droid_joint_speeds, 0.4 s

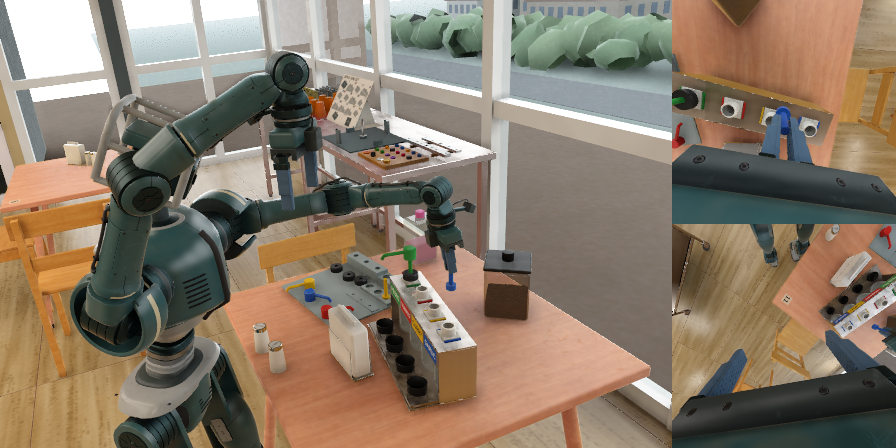R joints 155 7 -126 52 -27 115 -142, 406 -94 1466, 0 0 -100, 0 100 0, 110. L joints 91 37 -77 62 76 -97 -126, 613 319 1121, 14 9 -99, 52 -85 0, 10. Torso joints 481. Base. Camera 788 -996 1804, -31 87 -38, 95 30 -8

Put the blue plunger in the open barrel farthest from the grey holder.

[0.00, -0.01, 0.00, -0.01, 0.00, 0.00, 0.00, 0.00, -0.11, -0.33, 0.00, 0.00, -0.09, 0.07, 0.25, 0.93, -0.001, 0.000, 0.000, 0.000]
